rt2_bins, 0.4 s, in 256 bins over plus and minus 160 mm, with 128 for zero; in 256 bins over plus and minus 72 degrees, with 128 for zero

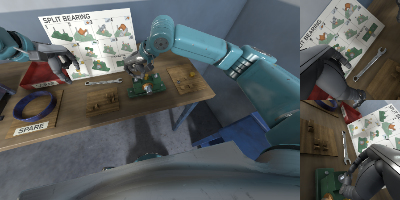R 498 -16 114, 0 0 -100, 62 79 0, 5, tips 18 32 107, 18 60 108, 6 45 63. L 496 216 180, 0 0 -100, -98 21 0, 40, tips 16 -9 124, 15 -84 126, 6 -43 74. Base. Camera 155 -14 449, 52 -11 -85, -20 -98 0

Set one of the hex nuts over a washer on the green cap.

0 128 128 124 128 128 128 255 128 128 128 128 128 128 128 128 128 128 128 128 128 128 128 150 128 128 128 128 128 128 128 128 128 128 128 128
